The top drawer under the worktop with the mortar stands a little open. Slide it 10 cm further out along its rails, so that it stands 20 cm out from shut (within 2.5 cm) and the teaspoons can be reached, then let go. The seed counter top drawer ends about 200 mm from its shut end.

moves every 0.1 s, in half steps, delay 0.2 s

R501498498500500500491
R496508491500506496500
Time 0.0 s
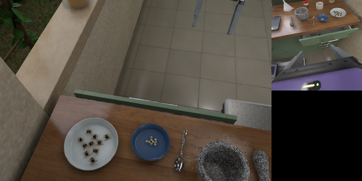C556 R557632398476575438404489524110e627628487

R486526479501514489482
R474544467502524483500
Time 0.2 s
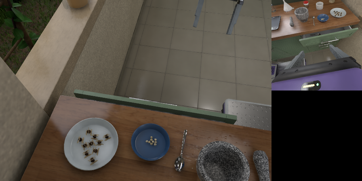C556 R557632398476575438404490525101e626628487

R464556460501536480485
R460560460499542479500
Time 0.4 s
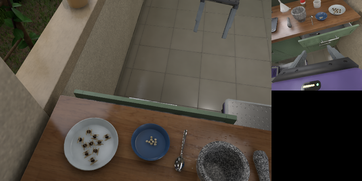C556 R555636395476577440405495532086e625627486

R461560462498544481484
R460556464497544483500
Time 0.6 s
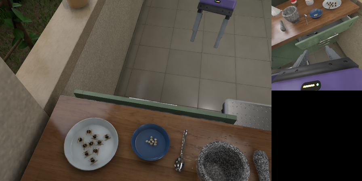C556 R550643390474579444411503545071e621627485

R461552467497544485485
R463550472494546486500
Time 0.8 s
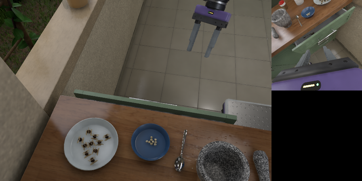C556 R546650386471580448420509560055e616627484

R463548475493546487490
R463546477492546489500e466534474
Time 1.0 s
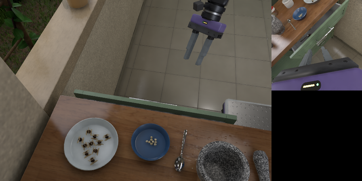C556 R541656383467581452432515572040e611627482

R463542479490546488500e468540470
R464540482490546488500
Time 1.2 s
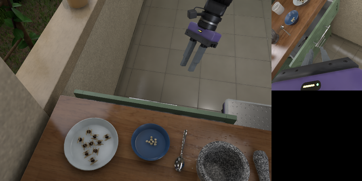C556 R537661380463582456447521582030e607630479

R464540482489546490500
R466540483487546491500
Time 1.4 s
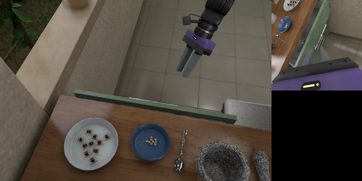C556 R533666378460582459463527589030e604634476

R467538485487544491500
R469534486488540489500
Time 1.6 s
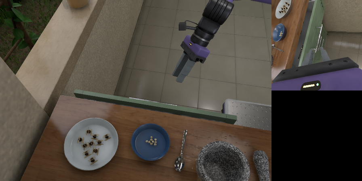C556 R529671376456582463480532593030e600638473

R474530489488536492500
R479522492492530494500
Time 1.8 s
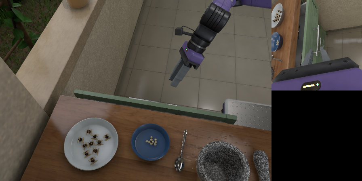C556 R525676374454582466497537593030e598644469

R487514495494522495500
R493506496496512498500
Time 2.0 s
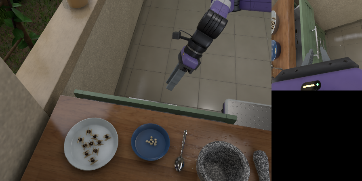C556 R522679373452582468511541590030e597648465

R498502499
hold
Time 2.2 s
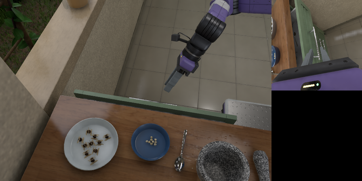C556 R521681373452582470518543588030e595650463

hold
hold
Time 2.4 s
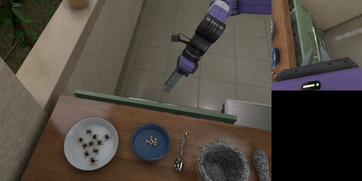C556 R521681373451582470519543588030e595651463

hold
hold
R502494501
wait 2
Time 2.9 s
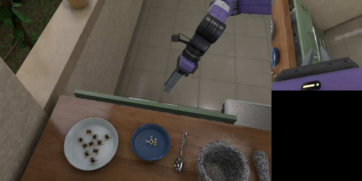C556 R521681373451582470518543588030e595651463

R498500499
R487514495
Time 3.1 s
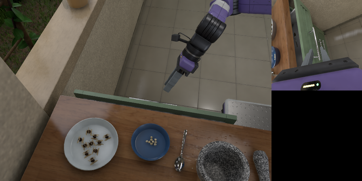C556 R521681373451582470518543588030e595650463

R472530493
R461542489
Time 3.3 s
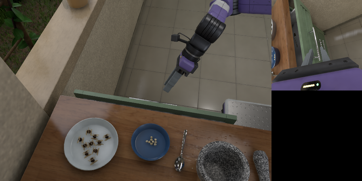C556 R520681373451582470518543588030e595650463

R457550487
R463550485
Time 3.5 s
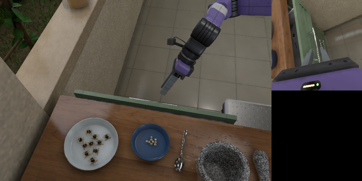C556 R516686372451582470518543588030e595652461

R472544484
R478536486
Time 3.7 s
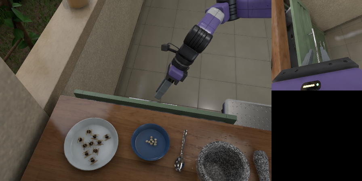C556 R511692370452582470518543588030e593654459

R484528487
R488518492
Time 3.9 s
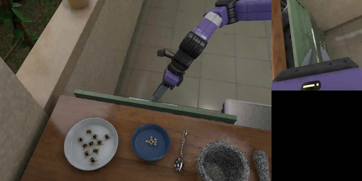C556 R508697368452582470518543588030e592656456

R493512496
R497504496
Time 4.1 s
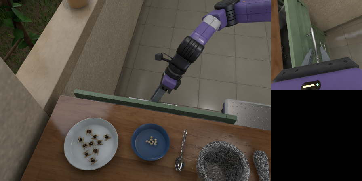C556 R506700367451582470518543588030e591658454

hold
hold
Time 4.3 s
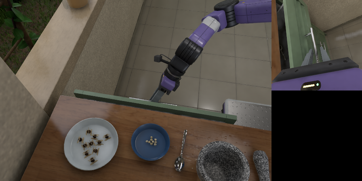C556 R506701367451582470518543589030e591658453

R500498500500500500470
hold
R502496501
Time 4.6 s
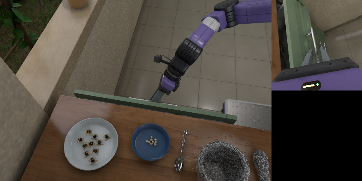C556 R506701367451582470518543588030e591658453

hold
hold
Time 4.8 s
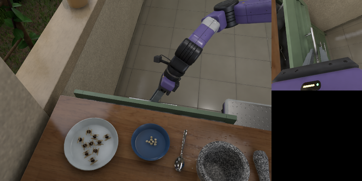C556 R506701366451582470518543588014e591658453

R501498503500500500500
hold
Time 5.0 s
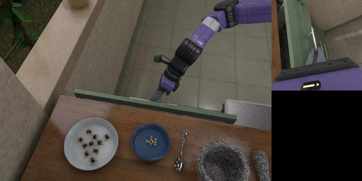C556 R506701366451582470518543588012e591658453

hold
hold
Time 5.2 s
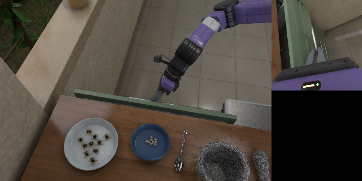C556 R506701366451582470519543588012e591658453

R503498515
R508498529
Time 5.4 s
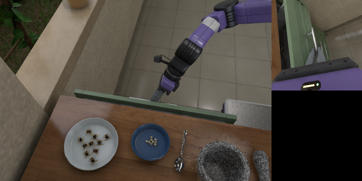C556 R506701366451582470519543588012e591658453

R511498548
R513498558500500500500
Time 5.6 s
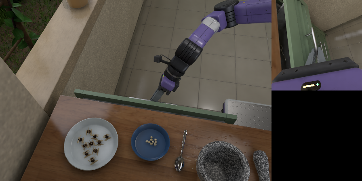C556 R506701367451582470519543588012e591658453

R516498566e542492541
R516498566e542488541
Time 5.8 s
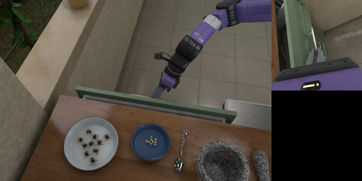C556 R507701372451582470518543588012e595659456

R515498564
R512498556
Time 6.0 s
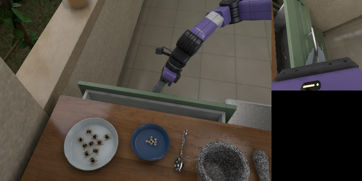C556 R508701378451582470518544588012e599658460

R510498541
R506498528
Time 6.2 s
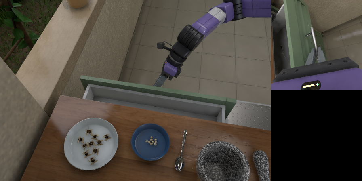C556 R510701385451582469518544588012e604657464

R504498513
hold
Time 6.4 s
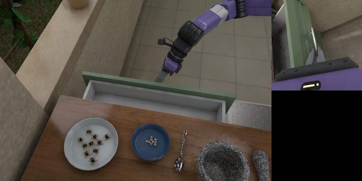C556 R511701390451582469518544588012e607657467

hold
R501498503502500501518
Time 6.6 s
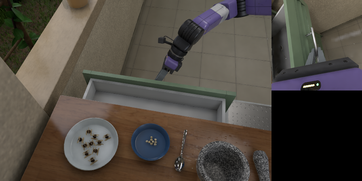C556 R511701391451582469518544588012e608657467

hold
hold
R502498501
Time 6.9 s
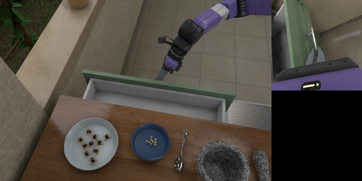C556 R511701391451582470519544588012e608657467

R502494501
R504480506
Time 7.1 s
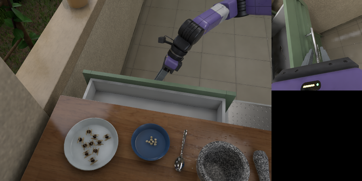C556 R511701392451582470518543588030e608657467

R508462515
R514438525
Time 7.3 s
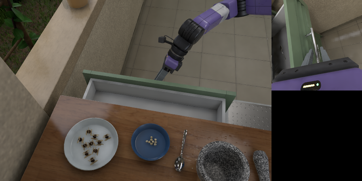C556 R511700392451582470518543588030e608656468

R519416532500500500540
R525408535500500500540
